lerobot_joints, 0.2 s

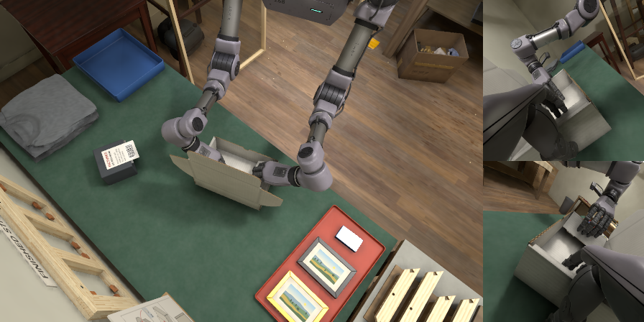R joints 30 -4 75 34 -99 -79, 548 -131 17, 2 0 -100, 3 100 0, 96, tips 16 -8 123, 26 102 126, 5 106 125, -16 106 122, -40 102 103. L joints 30 -5 80 46 -103 -77, 539 81 58, 2 -21 -98, 5 98 -21, 54, tips 15 -14 124, 24 -83 126, 5 -82 126, -14 -80 122, -35 -80 109. Torso joints 478. Base. Camera 965 110 1047, -41 -13 -90, -35 94 3
{"right_j1.pos": 30.0, "right_j2.pos": -4.5, "right_j3.pos": 74.7, "right_j4.pos": 33.5, "right_j5.pos": -99.2, "right_j6.pos": -79.1, "right_grip.pos": 100, "right_thumb_x.pos": 16.2, "right_thumb_y.pos": -8.0, "right_thumb_z.pos": 123.3, "right_index_x.pos": 25.5, "right_index_y.pos": 101.6, "right_index_z.pos": 125.7, "right_middle_x.pos": 5.0, "right_middle_y.pos": 106.0, "right_middle_z.pos": 125.3, "right_ring_x.pos": -16.1, "right_ring_y.pos": 105.9, "right_ring_z.pos": 122.0, "right_little_x.pos": -39.8, "right_little_y.pos": 102.2, "right_little_z.pos": 103.1, "left_j1.pos": 29.7, "left_j2.pos": -5.3, "left_j3.pos": 79.7, "left_j4.pos": 45.9, "left_j5.pos": -102.7, "left_j6.pos": -77.0, "left_grip.pos": 56, "left_thumb_x.pos": 14.9, "left_thumb_y.pos": -13.6, "left_thumb_z.pos": 124.5, "left_index_x.pos": 23.7, "left_index_y.pos": -82.7, "left_index_z.pos": 126.0, "left_middle_x.pos": 5.0, "left_middle_y.pos": -82.1, "left_middle_z.pos": 125.6, "left_ring_x.pos": -13.7, "left_ring_y.pos": -80.2, "left_ring_z.pos": 121.9, "left_little_x.pos": -35.0, "left_little_y.pos": -80.3, "left_little_z.pos": 109.4, "t1.pos": 477.9, "forward.pos": 0.0, "left.pos": 0.0, "turn_left.pos": 0.0}

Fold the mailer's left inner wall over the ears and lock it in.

{"right_j1.pos": 29.6, "right_j2.pos": -5.4, "right_j3.pos": 73.6, "right_j4.pos": 29.5, "right_j5.pos": -98.9, "right_j6.pos": -79.4, "right_grip.pos": 85, "right_thumb_x.pos": 15.2, "right_thumb_y.pos": -8.0, "right_thumb_z.pos": 123.3, "right_index_x.pos": 25.7, "right_index_y.pos": 105.4, "right_index_z.pos": 124.1, "right_middle_x.pos": 5.0, "right_middle_y.pos": 88.8, "right_middle_z.pos": 128.2, "right_ring_x.pos": -16.3, "right_ring_y.pos": 105.9, "right_ring_z.pos": 122.0, "right_little_x.pos": -39.7, "right_little_y.pos": 101.7, "right_little_z.pos": 103.7, "left_j1.pos": 28.5, "left_j2.pos": -6.7, "left_j3.pos": 81.3, "left_j4.pos": 40.5, "left_j5.pos": -100.4, "left_j6.pos": -82.0, "left_grip.pos": 52, "left_thumb_x.pos": 14.9, "left_thumb_y.pos": -16.7, "left_thumb_z.pos": 124.4, "left_index_x.pos": 23.6, "left_index_y.pos": -82.6, "left_index_z.pos": 126.0, "left_middle_x.pos": 5.0, "left_middle_y.pos": -81.9, "left_middle_z.pos": 124.5, "left_ring_x.pos": -13.7, "left_ring_y.pos": -75.2, "left_ring_z.pos": 121.9, "left_little_x.pos": -34.0, "left_little_y.pos": -76.3, "left_little_z.pos": 109.4, "t1.pos": 477.0, "forward.pos": 0.0, "left.pos": -0.1, "turn_left.pos": 0.0}
